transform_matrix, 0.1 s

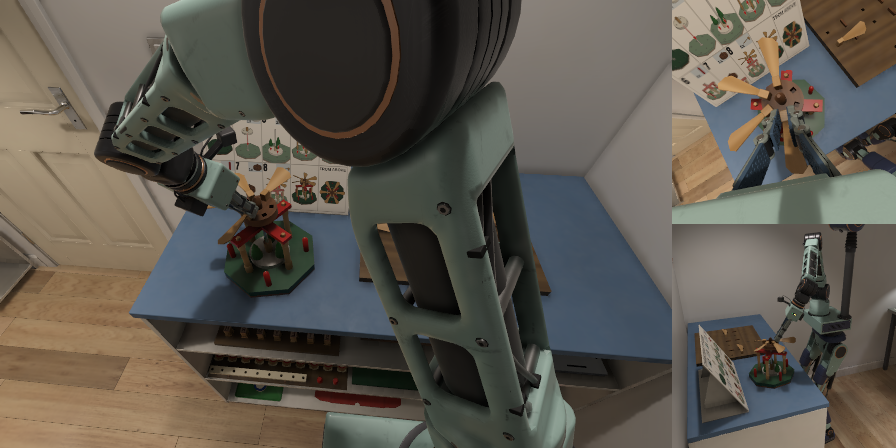R 434 365 223, 48 -15 -87, -31 -95 -1, 13. Base. Head 5 48. Camera -1 142 680, 67 6 -74, 9 -100 0
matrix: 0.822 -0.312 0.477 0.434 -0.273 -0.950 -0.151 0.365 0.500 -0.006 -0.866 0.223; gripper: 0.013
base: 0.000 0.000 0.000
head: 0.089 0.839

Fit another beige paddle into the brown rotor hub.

matrix: 0.822 -0.311 0.476 0.433 -0.273 -0.950 -0.150 0.365 0.499 -0.006 -0.866 0.222; gripper: 0.028
head: 0.089 0.837
